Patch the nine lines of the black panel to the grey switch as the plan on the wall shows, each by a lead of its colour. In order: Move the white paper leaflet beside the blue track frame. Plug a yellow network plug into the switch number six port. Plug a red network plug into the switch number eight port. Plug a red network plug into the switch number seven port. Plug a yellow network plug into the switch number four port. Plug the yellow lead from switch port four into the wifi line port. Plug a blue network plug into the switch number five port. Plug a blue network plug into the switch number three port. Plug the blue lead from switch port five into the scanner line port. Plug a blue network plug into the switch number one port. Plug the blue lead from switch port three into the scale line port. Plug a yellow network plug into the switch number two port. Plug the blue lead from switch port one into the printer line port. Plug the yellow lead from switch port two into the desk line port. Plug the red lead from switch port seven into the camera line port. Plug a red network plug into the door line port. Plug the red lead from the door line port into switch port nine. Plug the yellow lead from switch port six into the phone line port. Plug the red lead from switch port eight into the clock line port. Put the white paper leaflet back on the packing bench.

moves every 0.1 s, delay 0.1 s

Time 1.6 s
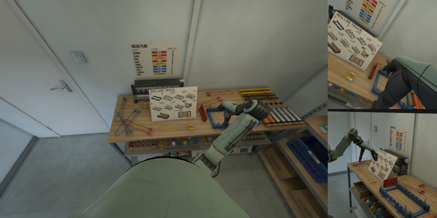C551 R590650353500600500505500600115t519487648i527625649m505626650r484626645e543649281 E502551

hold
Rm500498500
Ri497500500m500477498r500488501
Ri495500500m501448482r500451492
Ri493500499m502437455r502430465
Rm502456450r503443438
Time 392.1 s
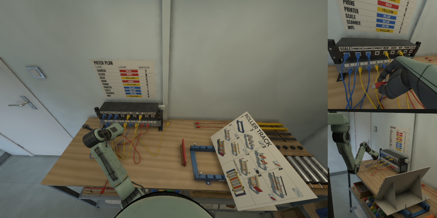C542 R412661368463589528562501578000t514548647i533569651m508554576r486551567e466660274 E500541

R503487501506515508500t511516495i493481492
R503489505506516507500t513517495i500481493
R503490509506517506500t512518495i501482494
R502491512505517504500t509519495i501483494
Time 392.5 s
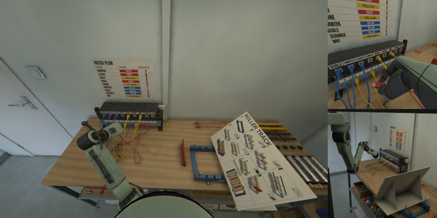C542 R413655371462581545579503562000t515544649i523571651m508554576r486551567e464660274 E500541

R502492513503517503500t507519494
R502492514502518503500t505519494
R502492515502518503500t504518494i502483494
R504495519505517503500
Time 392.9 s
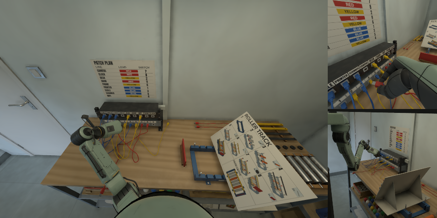C542 R414652377472576558592505539001t517543649i522572651m508554576r486551567e458656278 E500541

R505498523507516502500
R504500525506516502500
R502500524504517502500
R501498517501517502500
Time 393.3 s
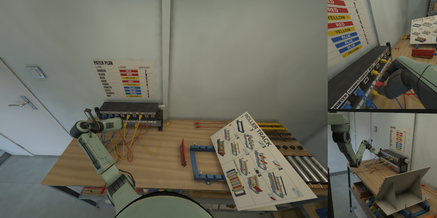C542 R417651388485570570599506514001t517543649i521572651m508554576r486551567e452649285 E500541

R500497511498517501500t503518494
R500500508497515501500
R500504506497512501500
R501510506497507501500
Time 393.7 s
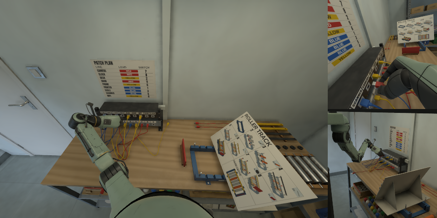C542 R418651393501571570599508490001t516544649i521572651m508554576r486551567e444638294 E500541

R501513505498504500500
R501509503
hold
hold
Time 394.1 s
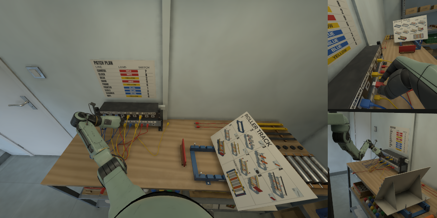C542 R418655395505573568598507484001t516544649i521572651m508554576r486551567e442634297 E500541

hold
R499500501497499500500t503516495
R499500502494499500500t503515495i503484495
R499499502493499500500t503514496i503485496
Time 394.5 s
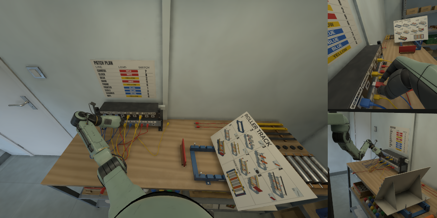C542 R418655395505575566599507485001t515544649i521572651m508554576r486551567e442634298 E500541

R499499502494499500500i502486496
R500499502496499501500t504513496
R500500501497499501500i501487496
R500500501
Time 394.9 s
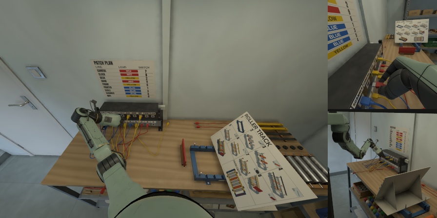C542 R417655395503580560599507486001t514543649i521572651m508554576r486551567e441631300 E500541

Rt504513497
hold
hold
R500500501501503501500t504518494i503483494m500500501
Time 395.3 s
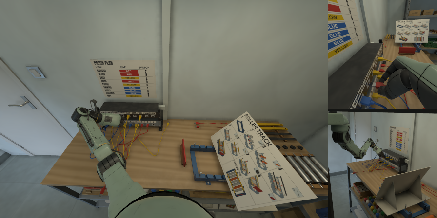C542 R417655395503580560599507486001t514543649i521572651m508554576r486551567e441630301 E500541

R501501501502505503500t505522493i504479493
R501500501502503502500
Rm500500499
Rt506520493
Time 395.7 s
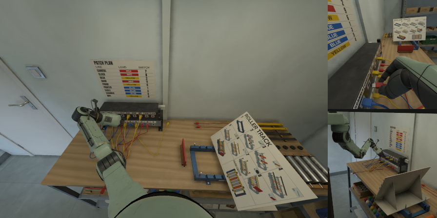C542 R418655396504579561598509482000t513545649i523572651m508554577r486551567e441629301 E500541

hold
hold
Rt507517495i501483494
Rt507514496i500485495
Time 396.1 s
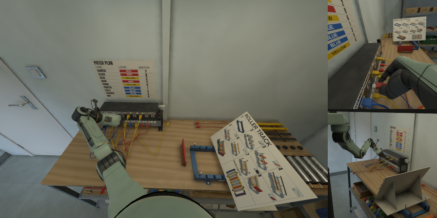C542 R418655396504579561598509482000t513545648i524572651m508554575r486551567e441629301 E500541

Rt507513496i500486495
Rt507512497i501488496
Rt506512497i501489496
Rt505511497
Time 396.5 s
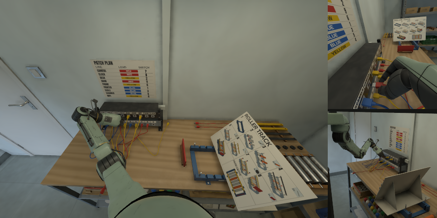C542 R418655396504579561598509482000t514543649i522572651m508554575r486551567e441629301 E500541

Ri501489497
Rt504511497i501490497
Rt504510497m500500501
hold
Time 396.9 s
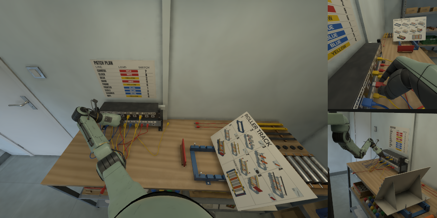C542 R418655396504579561598509482001t515543649i521573651m508554575r486551567e441629301 E500541

R500500500r500500501
R499499502500501500500
R498499504500502500500
R498499506
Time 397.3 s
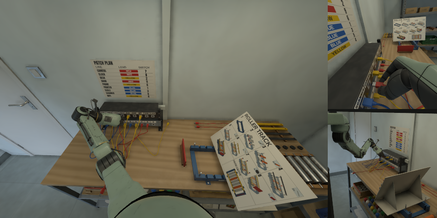C542 R417655397505579561598509481001t515543649i521572651m508554576r486551568e441629302 E500541

R499499507500501501500
R500500507499501501500
R501500507499501500500
R500500507499501500500t503511497
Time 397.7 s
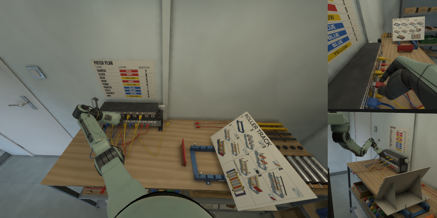C542 R417655399505579561597510479001t515543649i521572651m508554576r486551568e439625305 E500541

R500501506499502500500
R500500505
hold
hold
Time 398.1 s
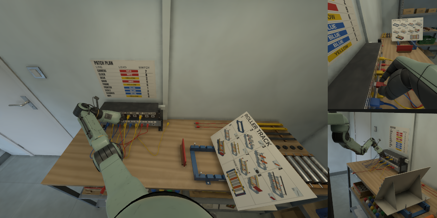C542 R417655401507580560597509477001t514544648i521573651m509554576r486551568e438621307 E500541

hold
hold
hold
R501501503500497498500t504513497i502486496
R501501503500494496500r500500499
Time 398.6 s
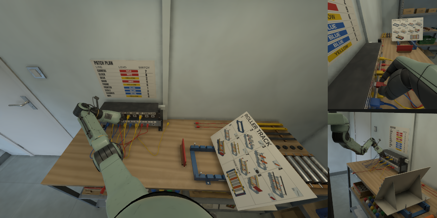C542 R417655401507580560597509477001t514544648i521573651m509554576r486551568e438620307 E500541

R500501503500492495500
R500501504500492494500m500500499
R500502504500494495500
R500502504500495497500
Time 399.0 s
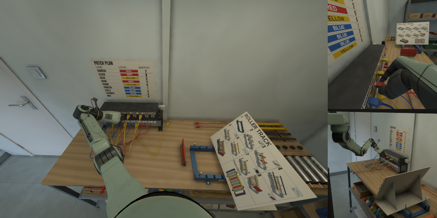C541 R417655401507580560599502486000t514545648i521574651m509554576r486551567e439624305 E500541

R500501504500497498500
hold
hold
R499502505500502500500t504513496i503482494
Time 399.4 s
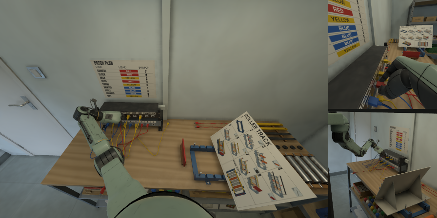C541 R417655402507580559600499490000t514545648i521574651m509554575r486551567e439625305 E500541

R498502506500504500500t504518494i504477492m500500501
R499501506500504500500t504519494i504476492
R499501506500503500500t505518494
hold
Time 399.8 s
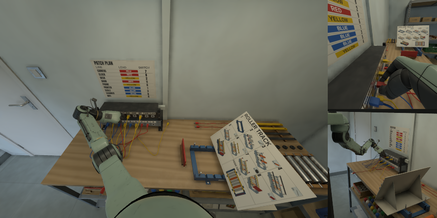C541 R417655402510580559599498485000t512546648i521574651m509554576r486551567e438621307 E500541

hold
R500502505501500500500
hold
hold
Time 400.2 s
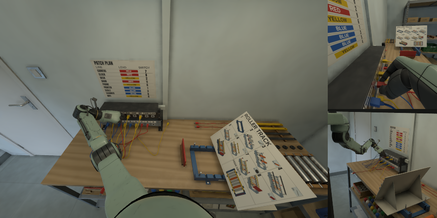C541 R417655403511580559599498483000t512547648i521574651m509554576r486551567e437619307 E500541

R500501503t505512496i503481494
R500501501t502504499i501494498
R500501501t500499500i500501500
R500501501500499500500
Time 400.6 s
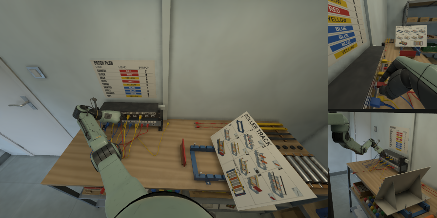C542 R417655402511580559599499483000t512546648i521574651m509554576r486551567e437620307 E500541

R500501500500497501500
R501501498500495501500t500499500i500501500
R502501492500496501500t500497500i499502500
R501500486t502492500i499505499m500499503r500499503
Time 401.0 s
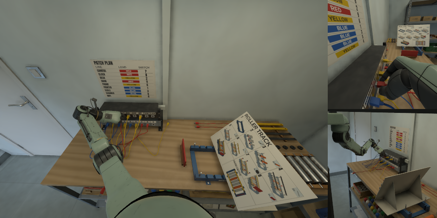C542 R417655402508580559599500488002t512544648i521577652m509554576r486551567e439624305 E500541

R500500485t506492501i500502499m500500505r500497507
R500500489t506495501i500499499m499499508r500497508
R501500494i500497499m499500505r500499507
Rt502500500m499501504r500500505
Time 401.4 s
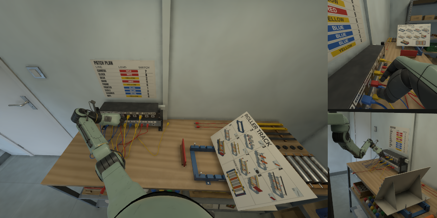C542 R417655396506580560599500489011t517536649i520579651m508553582r486548574e440629301 E500541

Ri500498500m500500503
Rt501503500i500498500m500499505r500500502
Rt501505500i501495500
Rt501505500i501494500
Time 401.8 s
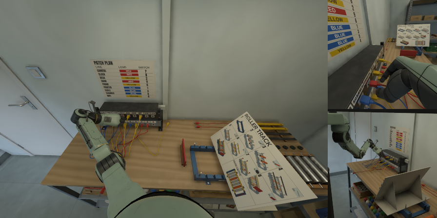C542 R417655395507580560599500489009t518537649i521577650m508553587r486548579e440630300 E500541

Rt501505500i501495500
Rt500504500i500495500
Rt500504500i500495500
Rt500504500i500498500
